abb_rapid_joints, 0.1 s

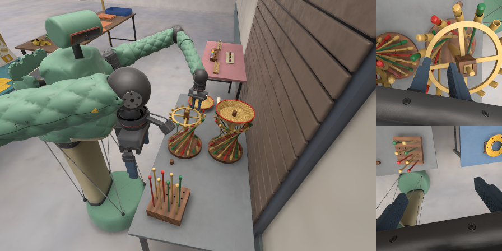R joints 19 117 2 117 123 -97 25, 496 -551 1446, 0 0 -100, 0 -100 0, 110. L joints 105 48 -107 121 -80 73 134, 644 135 1128, -5 -14 -99, -90 44 -2, 29. Torso joints 783. Base. Camera 631 -890 1868, -2 75 -66, 100 8 5
T_ROB_R: MoveAbsJ [19.2,116.5,2.0,116.7,122.7,-97.3,24.8], vmax, fine, tool0;
T_ROB_R: g_MoveTo 110.0;
T_ROB_L: MoveAbsJ [104.6,48.0,-106.7,120.8,-79.6,73.2,133.8], vmax, fine, tool0;
T_ROB_L: g_MoveTo 28.5;
Set_torso [783.1];
Set_base [0.0,0.0,0.0];

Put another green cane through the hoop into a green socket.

T_ROB_R: MoveAbsJ [19.2,116.5,2.0,116.6,122.7,-97.3,24.8], vmax, fine, tool0;
T_ROB_L: MoveAbsJ [106.1,42.7,-105.5,121.7,-80.2,74.1,134.7], vmax, fine, tool0;
